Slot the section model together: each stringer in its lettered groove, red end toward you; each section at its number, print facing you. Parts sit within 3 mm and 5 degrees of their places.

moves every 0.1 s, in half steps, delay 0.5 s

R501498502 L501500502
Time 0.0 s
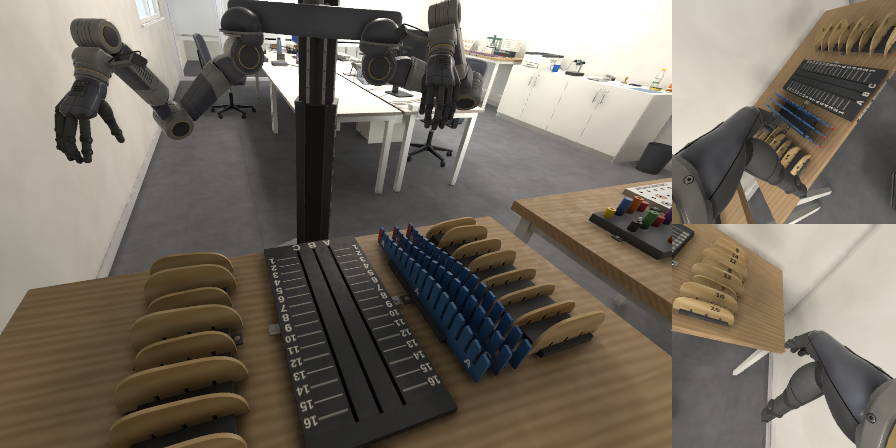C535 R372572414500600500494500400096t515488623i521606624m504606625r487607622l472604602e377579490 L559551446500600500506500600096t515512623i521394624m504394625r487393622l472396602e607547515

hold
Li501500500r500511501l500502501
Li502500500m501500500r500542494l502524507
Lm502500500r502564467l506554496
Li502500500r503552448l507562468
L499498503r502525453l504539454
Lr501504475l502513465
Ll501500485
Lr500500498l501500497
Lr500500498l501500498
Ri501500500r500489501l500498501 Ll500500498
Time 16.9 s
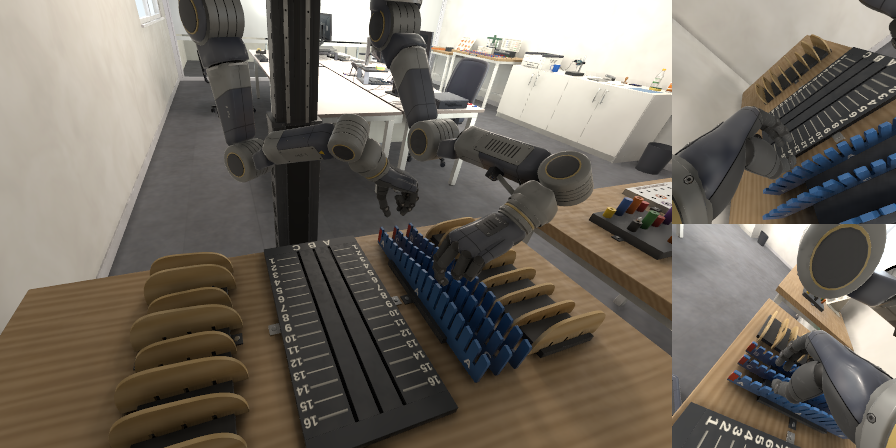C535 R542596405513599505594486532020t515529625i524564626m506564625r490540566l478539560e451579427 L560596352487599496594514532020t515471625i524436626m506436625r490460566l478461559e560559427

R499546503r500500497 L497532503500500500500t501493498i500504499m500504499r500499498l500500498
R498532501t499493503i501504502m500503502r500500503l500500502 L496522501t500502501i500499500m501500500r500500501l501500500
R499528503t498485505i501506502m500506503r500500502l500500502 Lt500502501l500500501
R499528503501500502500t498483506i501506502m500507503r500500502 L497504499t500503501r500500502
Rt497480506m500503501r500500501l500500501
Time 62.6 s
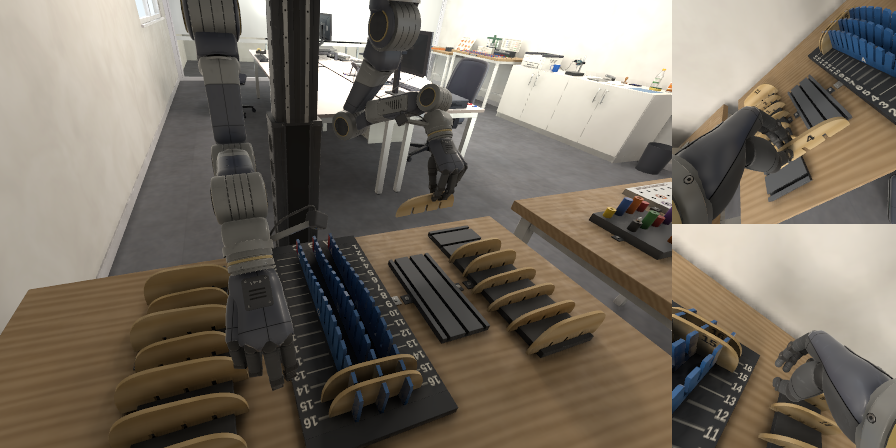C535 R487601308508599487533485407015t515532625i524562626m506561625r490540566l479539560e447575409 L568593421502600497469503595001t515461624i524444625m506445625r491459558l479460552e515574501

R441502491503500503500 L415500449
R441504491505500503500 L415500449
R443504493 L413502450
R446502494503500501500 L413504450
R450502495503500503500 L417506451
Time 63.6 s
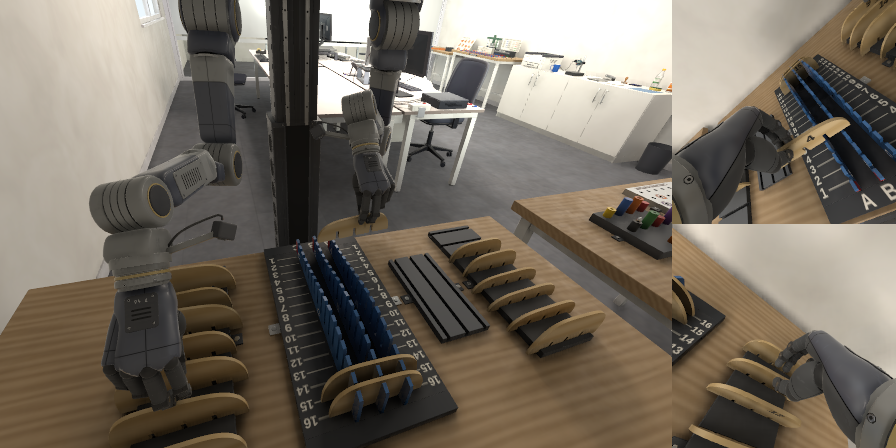C535 R454604302503600495533494406015t515532625i524562626m506561625r490540566l479539560e440573404 L519594391502600497469504595001t515461624i524444625m506445625r490458556l478459551e536581482

R501496502
L503498501t500485495i498508497r500499499
hold
hold
hold
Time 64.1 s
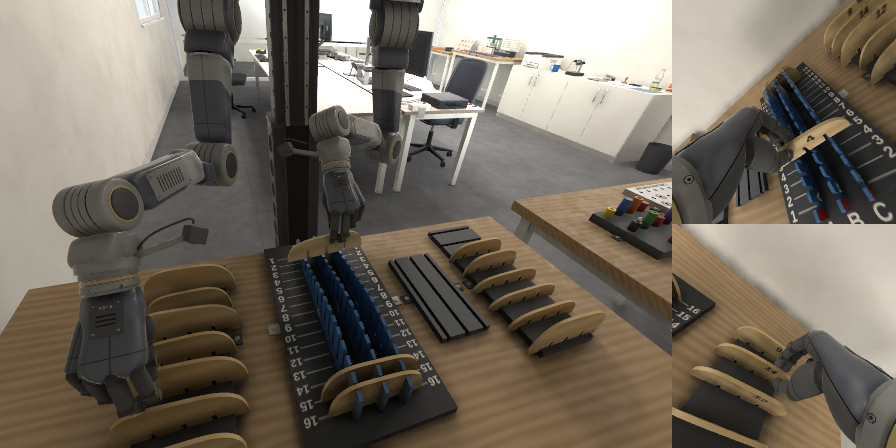C535 R446604301502600497533496406015t515532625i524562626m506561625r490540566l479539560e438572402 L506602383502600497469503595001t515461624i524444625m506445625r490458556l478459551e539581470

L503498503
R503498503
hold
R503498503
hold
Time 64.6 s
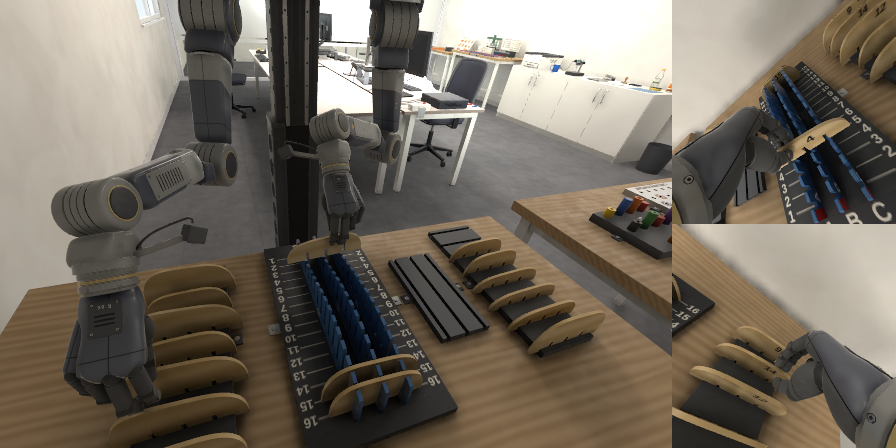C535 R446604301501600496533496406015t515532625i524562626m506561625r490540566l479539560e438572402 L506602383501600497469503595001t514461624i523445625m506445625r490457556l478459551e539581470

hold
R503498497 L501502504496502501500
R506500492 L499508504495504504500
R508508487 L499520504495504504500
R512516484 L501530502
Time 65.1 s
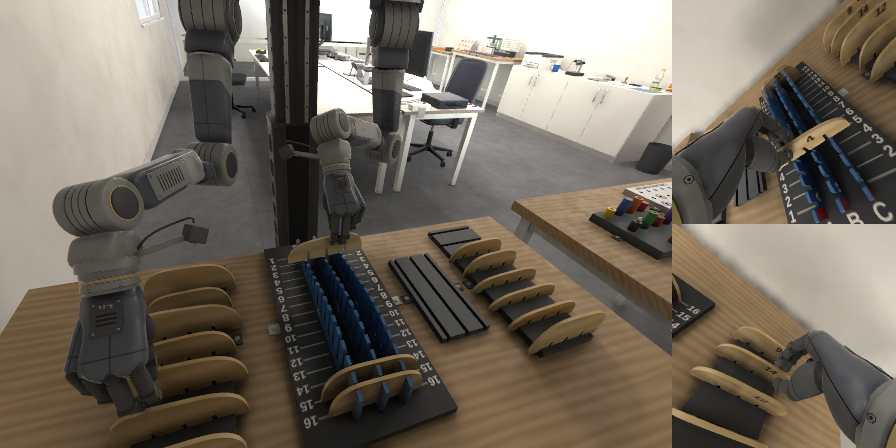C535 R447604301501600496533496406015t515532625i524562626m506561625r490540566l479539560e438572402 L506602383501600497469504595001t514461624i523445625m506445625r490457556l478459551e539581471

R509522489 L501536502
R503526497 L501538502498500501500
R501526502 L501536502
R501522502 L501532504
R501516502 L501526504
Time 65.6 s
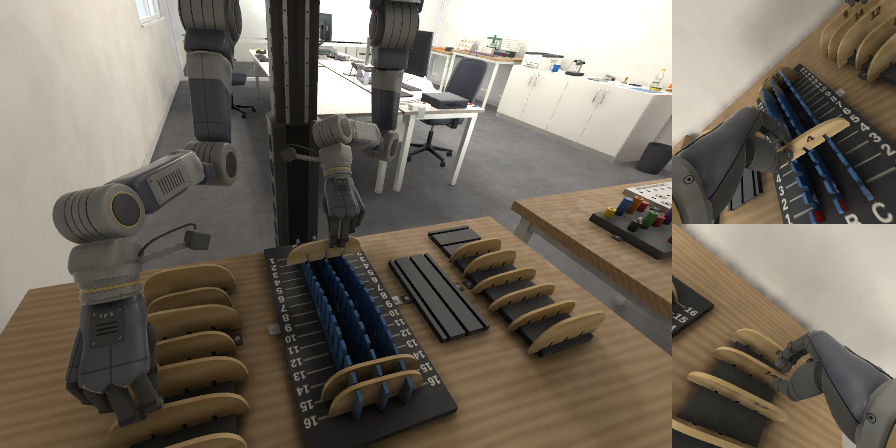C535 R448606298501600497533496406015t515532625i524562626m506561625r490540566l479539560e438571400 L506606384499600494471506596001t514461624i523445625m506445625r490457556l478459551e538581475

R501510502 L501520502
L501510502
hold
hold
Rt500506500i500494500m500495500 Lt500492498i500504499m500504498
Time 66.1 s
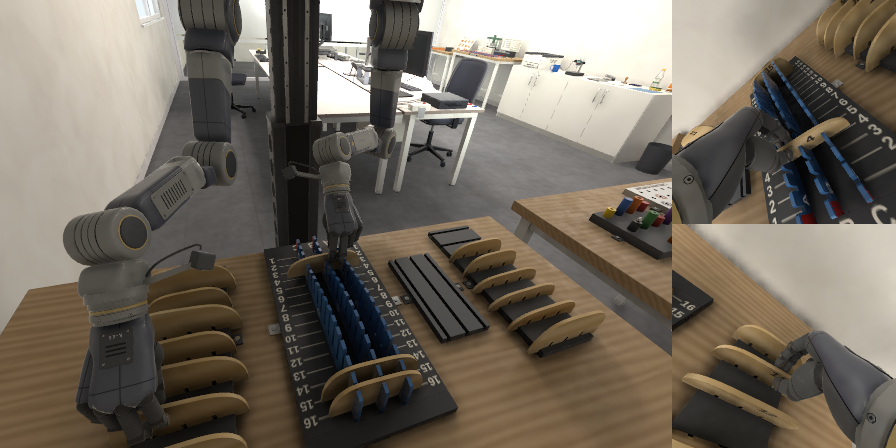C535 R449613297502600497533496406015t515532625i524562626m506561625r490540566l479539560e439570399 L506615383499600493471506595001t514461624i523445625m506445625r490457556l478459551e537581480

L501500502t500501500i500501500m500501500
Ri500493500m500495500 Lt500501500i500498500m500498500
Rt500505500i500493500m500494500 L501498502t500503500i500497500m500497500
Rt500501500i499498500 L501482502t500503500i500496500m500496500
Rt500502499i499496498m500499499 L503462503t500505500i500495500m500495500r500501502l500501501
Rt501509497i498494497m499498498r500500499l500500499 L520442504i500497500r500502506l500502505
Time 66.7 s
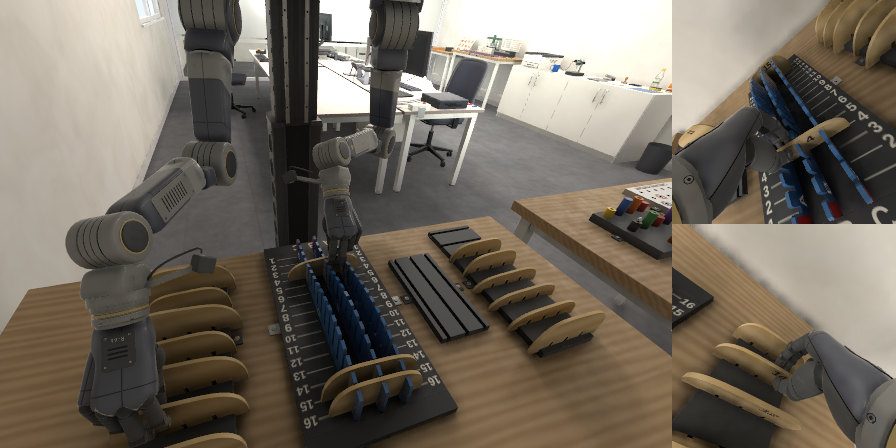C535 R449614297502600496533496406013t515533625i524561626m506561625r490540566l479539560e439570400 L506617383499600493471507595001t514461624i523444625m506445625r490457556l478459551e537581481

R499494503t502518494i499494497m499496497r500500497l500500497 L545434505r500501504l500501504
R499474504t503523492i498493497m499493497 L572454509r500503504l500501503
R503452503t502522492i498494497m500494497r500500497 L592478513502500499500t501500500r500501505l501500502
R513436507t502521492i498493497r500500497l501501498 L602490516
R524428509t503520493i499493497l501501498 L602494516
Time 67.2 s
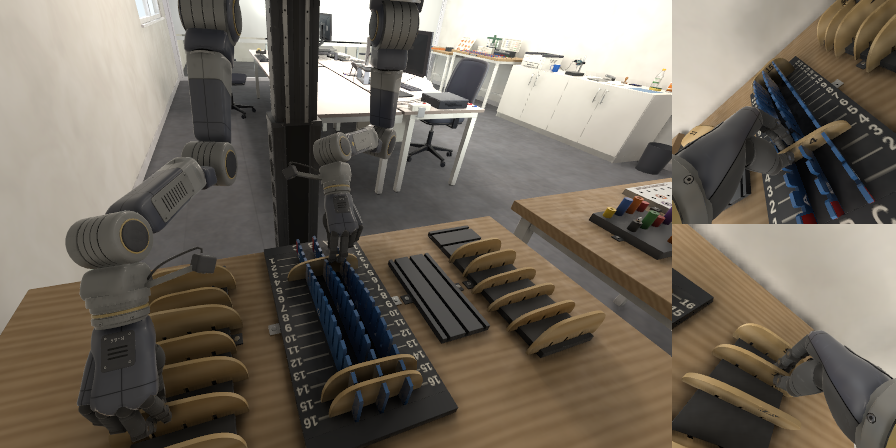C535 R449614297501600496533496406003t515535625i524553626m507554626r490540566l479539560e439570399 L506613384499600493471506595010t514466625i523440625m506441626r490457556l478459551e537581480

R536420514i499494497r500500497l501501498 L600496519r500500502l500500502
R548414518i499494497m499493496r500500497l500500498 L599496521501498497500r500500501
R560416523 L598498526l500500502
R569426526i499495497r500501497l500500498 L599500528
R581448531 L598502530l500500501
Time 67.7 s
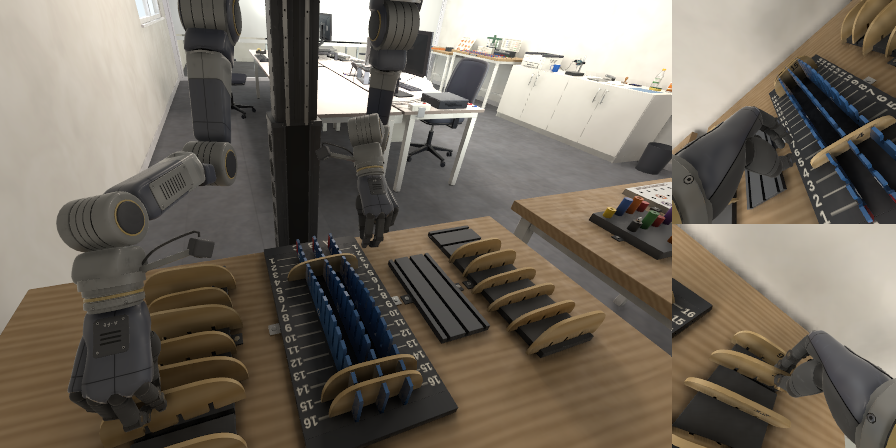C535 R450605297502600496533496406001t514537625i523552626m506554625r490540562l479540556e439570399 L527603386499600494471506596014t515468625i523439625m506438626r490460564l479460556e533580487

R592470534 L596504533501500497500
R597488536i498495497r499501499l500501498 L595506535
R599498536 L594506538
R597500536 L592506540
R598500538t505520492i499495497r500502499 L591508543
